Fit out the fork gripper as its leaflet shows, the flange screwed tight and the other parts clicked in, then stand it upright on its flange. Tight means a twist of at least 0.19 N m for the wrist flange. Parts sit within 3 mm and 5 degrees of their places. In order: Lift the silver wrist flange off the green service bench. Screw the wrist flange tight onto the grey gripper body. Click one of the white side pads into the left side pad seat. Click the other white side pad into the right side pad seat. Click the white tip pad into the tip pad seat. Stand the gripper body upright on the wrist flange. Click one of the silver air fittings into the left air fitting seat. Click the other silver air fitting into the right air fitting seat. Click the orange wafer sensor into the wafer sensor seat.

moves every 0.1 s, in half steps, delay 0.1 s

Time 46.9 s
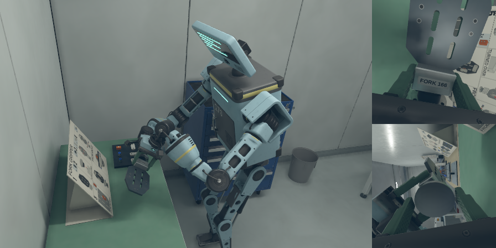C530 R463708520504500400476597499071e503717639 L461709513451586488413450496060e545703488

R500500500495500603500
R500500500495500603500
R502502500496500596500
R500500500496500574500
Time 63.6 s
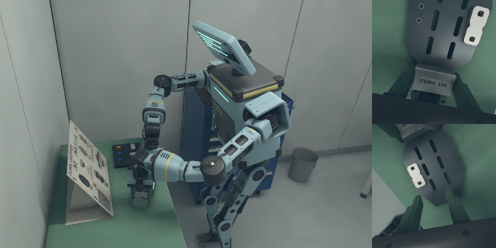C530 R468737535495595468404504527041e477659624 L463745500500600503600500498060e538684480

R448500612509568496500e481470569
R446500612508570498504e486470566
R448498610507570503500
R448498610503570504500
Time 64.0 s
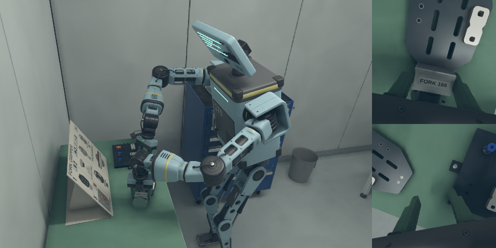C530 R457737559482596479430502571049e473652639 L463745500500600503600500498060e538685479

R454500599501562504500
R461500583501552506503e499488549
R473500560501538504500e500488533
R483500538498524502500
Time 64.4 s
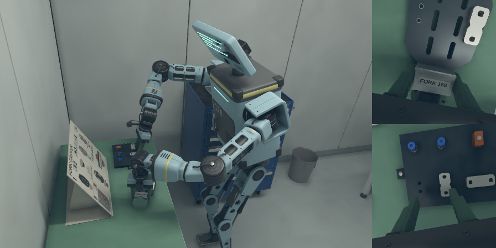C530 R448736579472595490466500594052e472649653 L463745500500600503600500498060e538685479

R490500520500512502500
hold
hold
hold
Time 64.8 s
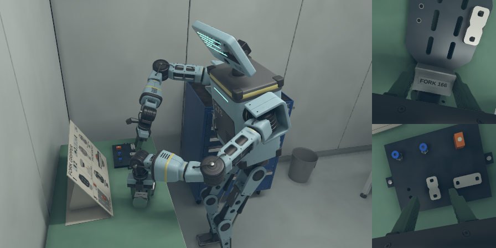C530 R446736583470595492474500596052e473649656 L463745500500600503600500498060e538685479

hold
R496512499500500500493
R493526497500500500483
R489538498500498500500
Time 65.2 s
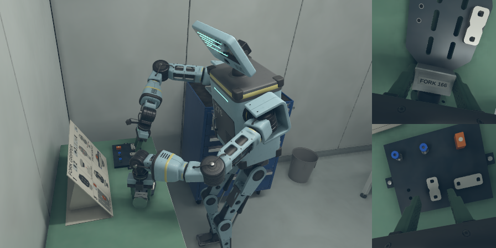C530 R446738583470595492473500596039e472649655 L463745500500600503600500498060e538685479

R489540496
R491532496
R493518497
R498508500498500500500
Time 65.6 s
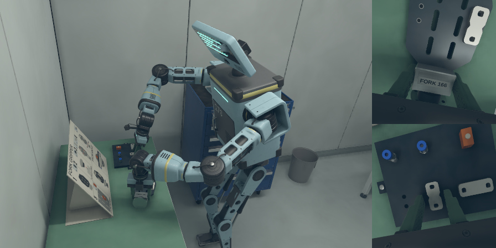C530 R443746582470595492473500596035e472655653 L463745500500600503600500498060e538685479

R500502500
hold
R500500500500500500465
R500500500
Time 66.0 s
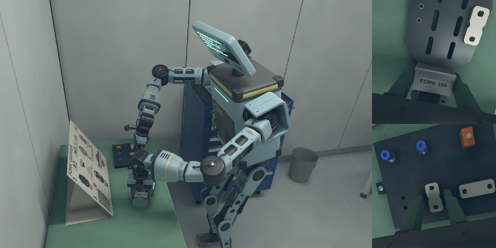C530 R443746582470595491473500596035e472656653 L463745500500600503600500498060e538685479

hold
hold
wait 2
R500494500
R500488498
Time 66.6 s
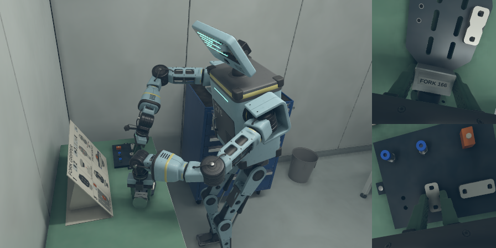C530 R443746582470595491472500596021e472656653 L463745500500600503600500498060e538685479

R502480489500494500500
R506474477502486498500e500480488
R511470451501470496500e501480471
R514472424501456496500e502490455
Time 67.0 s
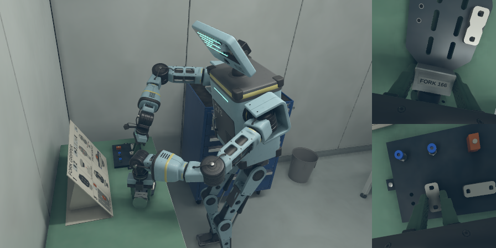C530 R444740577473596488462500592021e472652650 L463745500500600503600500498060e538685479

R521480396499440496500e504506436
R526492379497428496500e510522423
R526494369496422499500e514530416
R526496369492422502500e520538413
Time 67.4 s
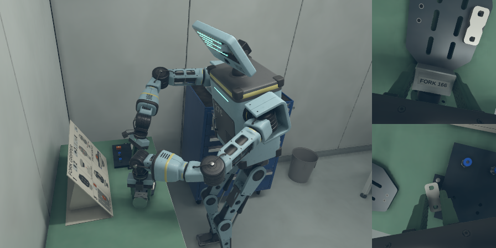C530 R448738555483596478427502568021e473654639 L463745501500600503600500498060e538685480

R526500373491424504500e526544414
R524498381487428507500e534546414
R520506402489440506500e538542423
R513510428491456506500
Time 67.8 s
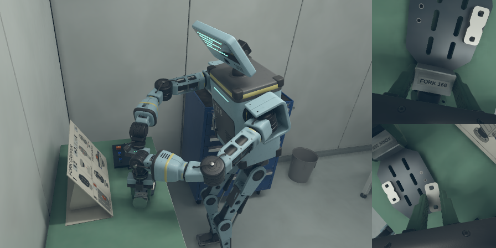C530 R454737529496594466402503520021e479663620 L463745501500600503600500498060e538685479

R508516458493474503500
R502512481496488503500
R499508496498496502500
hold
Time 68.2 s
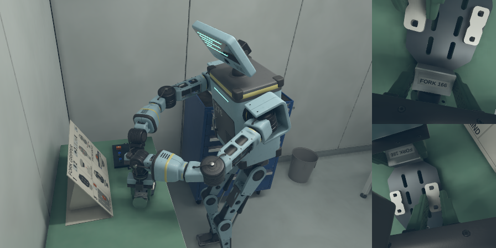C530 R455740520500592462400501502021e485669610 L463745501500600503600500498060e538685479

hold
hold
R500506500
R500512500
R500518498500498502500
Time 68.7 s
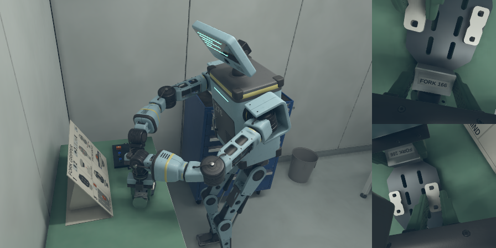C530 R455741521500592461400501502021e485670610 L463745501500600503600500498060e538685479

R500522498
R500520498
R500516498
R500516500
